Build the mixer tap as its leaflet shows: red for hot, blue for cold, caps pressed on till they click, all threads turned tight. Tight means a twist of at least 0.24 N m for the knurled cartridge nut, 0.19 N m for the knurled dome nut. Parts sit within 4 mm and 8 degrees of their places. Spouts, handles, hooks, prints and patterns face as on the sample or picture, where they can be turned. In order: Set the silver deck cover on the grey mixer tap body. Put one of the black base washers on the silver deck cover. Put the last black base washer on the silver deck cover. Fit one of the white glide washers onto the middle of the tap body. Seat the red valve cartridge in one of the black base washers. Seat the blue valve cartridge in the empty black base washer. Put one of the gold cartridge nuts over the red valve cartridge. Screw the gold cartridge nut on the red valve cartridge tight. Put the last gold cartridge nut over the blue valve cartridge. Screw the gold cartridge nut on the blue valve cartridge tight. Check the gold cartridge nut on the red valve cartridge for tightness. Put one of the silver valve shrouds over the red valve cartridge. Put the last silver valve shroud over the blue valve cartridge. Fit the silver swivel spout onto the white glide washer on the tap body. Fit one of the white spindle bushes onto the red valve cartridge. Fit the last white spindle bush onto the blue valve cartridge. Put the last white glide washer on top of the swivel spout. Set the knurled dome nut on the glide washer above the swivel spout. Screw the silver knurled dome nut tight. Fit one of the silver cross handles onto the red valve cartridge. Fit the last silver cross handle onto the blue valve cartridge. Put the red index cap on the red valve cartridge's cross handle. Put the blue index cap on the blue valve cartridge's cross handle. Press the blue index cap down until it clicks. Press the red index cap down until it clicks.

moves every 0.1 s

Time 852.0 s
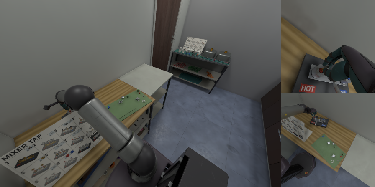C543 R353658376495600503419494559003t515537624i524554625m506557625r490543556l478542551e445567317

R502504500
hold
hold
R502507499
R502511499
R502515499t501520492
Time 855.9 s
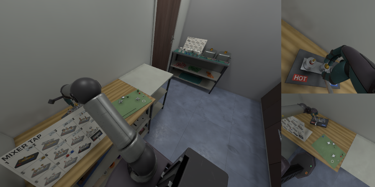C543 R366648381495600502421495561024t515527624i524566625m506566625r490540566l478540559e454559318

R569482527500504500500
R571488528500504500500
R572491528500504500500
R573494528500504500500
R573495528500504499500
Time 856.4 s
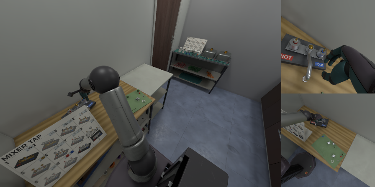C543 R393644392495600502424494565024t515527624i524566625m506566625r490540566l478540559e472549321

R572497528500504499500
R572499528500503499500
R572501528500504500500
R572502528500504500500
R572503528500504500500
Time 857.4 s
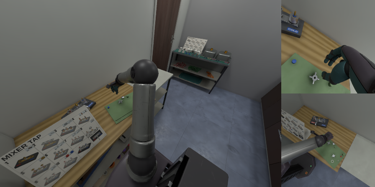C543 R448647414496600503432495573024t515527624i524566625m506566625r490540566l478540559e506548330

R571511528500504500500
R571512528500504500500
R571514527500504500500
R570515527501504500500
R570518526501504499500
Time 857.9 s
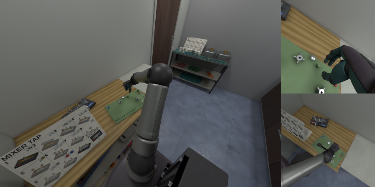C543 R473651424496600503435495576024t515527624i524566625m506566625r490540566l478540559e519552333

R569520526501504499500
R567524525500504499500
R565529525500504500500
R561536523500504500500
R555542520
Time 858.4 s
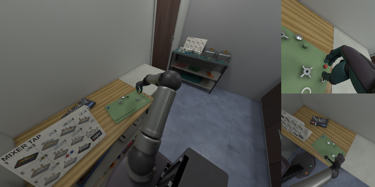C543 R496660434497600503439495579024t515527624i524566625m506566625r490540566l478540559e532563339

R540541514501503500500
R525535508
R511522503
R505511501
hold
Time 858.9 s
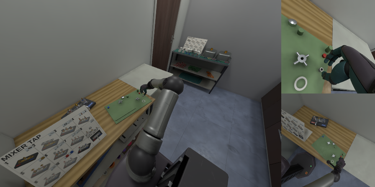C543 R507673438497600504441495581024t515527624i524566625m506566625r490540566l478540559e539573343

hold
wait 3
R499499498
R498499497
hold
hold
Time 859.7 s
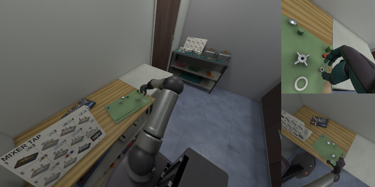C543 R506673437497600504441495581024t515527624i524566625m506566625r490540566l478540559e539573343

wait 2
R500502499
R500507500
R500515500
R500521501499499499500
R500522500
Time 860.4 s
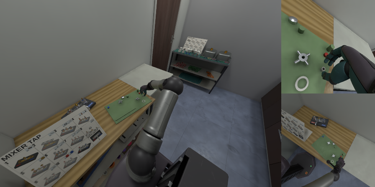C543 R506677438497600504441495581024t515527624i524566625m506566625r490540566l478540559e539576344

R500518500
hold
hold
hold
hold
Rt500505500i500496500m501495500
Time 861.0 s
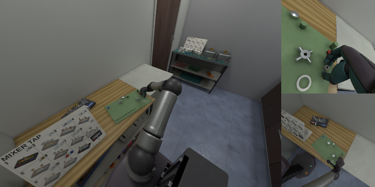C543 R506682438498600503440496580024t515527624i524566625m506566625r490540566l478540559e540579346

hold
Ri500496500m500495500
Rt500504500i500496500m500495500
Rt500504500i500496500m500495500
Rt500504500i500495500m500495500
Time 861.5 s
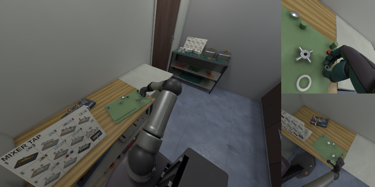C543 R506682438498600503440496580010t515534624i524560625m507558625r490540566l478540559e540579346

Rt500499500i500495500m500499500
Rt500499500i500495500
Ri499495500
Rt500504499i499499499m500498499
Rt501509498i499498499m499496499r500500498l501500499
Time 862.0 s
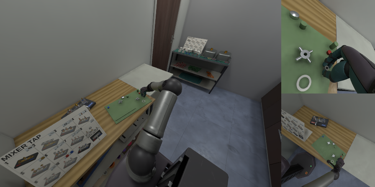C543 R506682438498600503440496580008t515532625i524555626m507557626r490540566l478540559e540579346

Ri499499499r500500497l501500497
Ri499497499r500500497
R500494499t500508498m500495498r500500497l500500498
R500488499t500509497i499495498r500500497l500500498
R500481499r500500497l500500498
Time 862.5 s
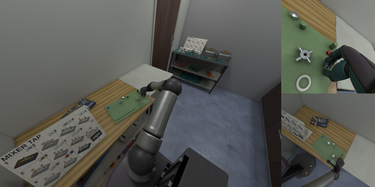C543 R506681438498600503440496580006t515535624i524556625m506556626r490540562l479540556e539578346

R500477498r500500497l501501498
R500476498i499496499r500501497l501501498
R500478498
R500485499r500501498l500500498
R500491499
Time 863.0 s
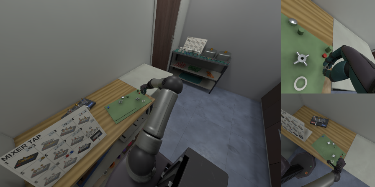C543 R507673438498600503441496580006t515535624i523555626m506556626r490541558l479541553e538573343

hold
Rm500495497r500501499l500501499
hold
hold
R495493498t499508498r499501499
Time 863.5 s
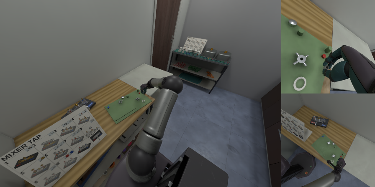C543 R507672438498600503440496580006t515535624i523555626m506556625r490542557l478542551e538572343

R488485496
R470477493
R453473489
R438473486
R432476484
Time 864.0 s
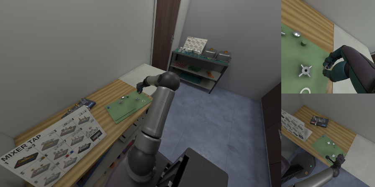C543 R494664435498600503440496580006t515535625i523555625m506556625r490542556l478542551e530565341

R429480484
R428483484
R427485483
R427487483
R427488482
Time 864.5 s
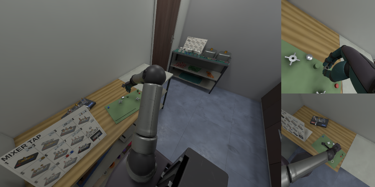C543 R467658429498600503440496580006t515535625i523555625m506556625r490542556l478542551e513557340

R427489483
R426489483
R426490483
R426491483501501500500
R427491483
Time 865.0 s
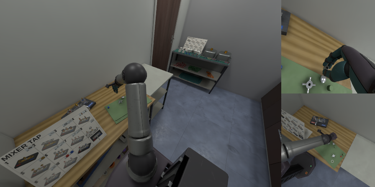C543 R438654423498600503441496580006t515535625i523555625m506556625r490542556l478542551e492554336

R426492483
R426493483
R426494483
R426495483
R427496483
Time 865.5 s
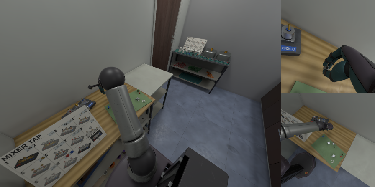C543 R415653419498600504442496581006t515535625i523555625m506556625r490542556l478542551e472557332

R427497483
R426497483
R426498483
R426500483
R429503484
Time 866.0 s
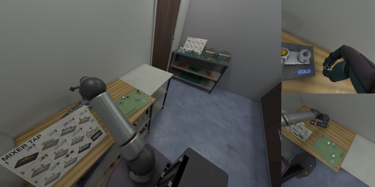C543 R386652413498600504442496581006t515535625i523555625m506556625r490542556l478542551e453566326

R442506486
R458507490
R476506494
hold
hold
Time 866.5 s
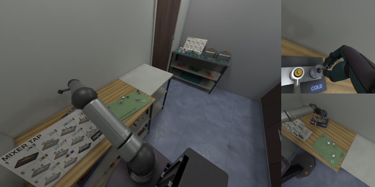C543 R366655409498600504442496581006t515535625i523555625m506556625r490542556l478542551e443575324

hold
hold
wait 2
R502499500t500509497i500497499m500496499r500501500
R503499501
hold
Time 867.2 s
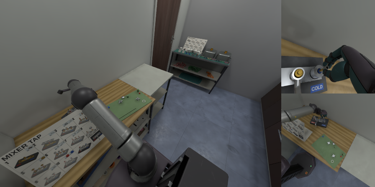C543 R366655409498600504442495581006t515535624i524555625m507557626r490543556l478542551e443576324

hold
hold
Rt500508498m499494497
hold
hold
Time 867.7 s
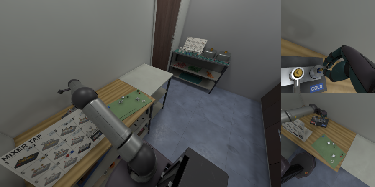C543 R366655409498600504442495581006t515535624i524555625m506556626r490543556l478542551e443576324

R501501499
R500503499499500500500
hold
hold
R501500499
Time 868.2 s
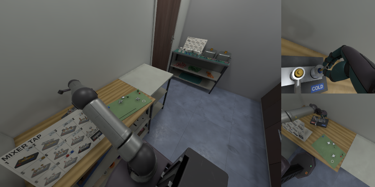C543 R366656409498600503442496581005t515535624i524555625m506556625r490543556l478542551e443576325

hold
hold
hold
Rt500510497i499496498
Rt501514495i498494497m500492496
R501500500t501515495
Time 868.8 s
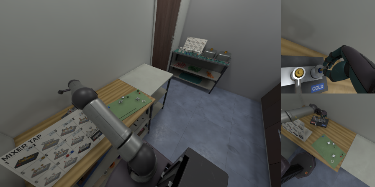C543 R366656408498600503442496581005t515536624i524555625m506556625r490543556l478542551e443576325

R501501500t501516495i498493498m500491496
R501505500t501515495
R502507500
R502507499
hold
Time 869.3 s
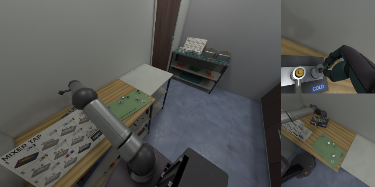C543 R366657409497600503442496581005t515536624i523555625m507556625r490543556l478542551e443577325

Rt501517494i499492497m499490495
Rt502520492i498491496m499489494
Rt502522491i498490496m499488494
Ri498491496
hold
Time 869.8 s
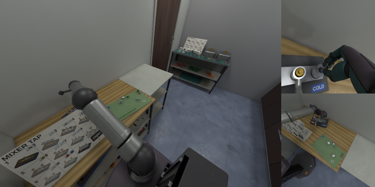C543 R366658409498600503442496581003t515536624i524554625m506556625r490543556l478542551e442577325

R502506500t502521492
R501510499
R502514499
R502516499
R502519499
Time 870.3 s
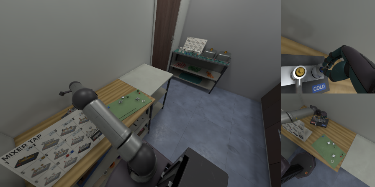C543 R366660409497600504442495581003t515536624i525553625m506556625r490543556l478542551e442578326

R502520499
R502520499
R502519499
R502516499
R502511499
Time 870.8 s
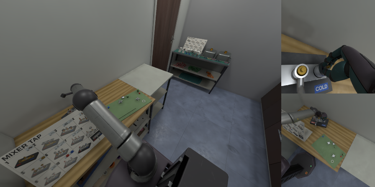C543 R366664409497600504441495581003t515536624i524553625m506556625r490543556l478542551e441580326

R501505499
R501501499
R501499500
R501498500
hold
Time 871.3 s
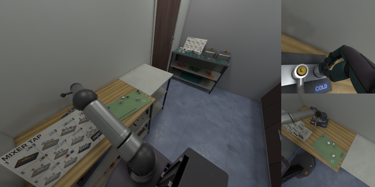C543 R366663409498600503442496581003t515536624i524553625m506556625r490543556l478542551e441580326

hold
R501499500
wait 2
Rt501511496i498496498m499494497
Rt499500500i500499500m500499500
Rt500498500i500502500m500502500
Rt500497500i501504500m500504500
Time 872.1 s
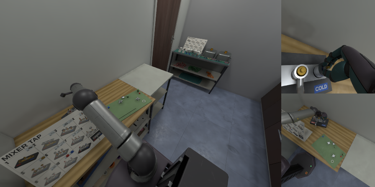C543 R366663409498600503442496581007t514533625i525554625m506557625r490543556l478542551e442579326

Rt501493500i501510500m500509500r500499502l500499501
Rt501493500i500511500m500509500r500500504l501497503
Rt500496500i499507500m500505500r500499504l500498505
Rt500499500r500497504l500499503
R501492499t500501500i499500501r500498504l500500502
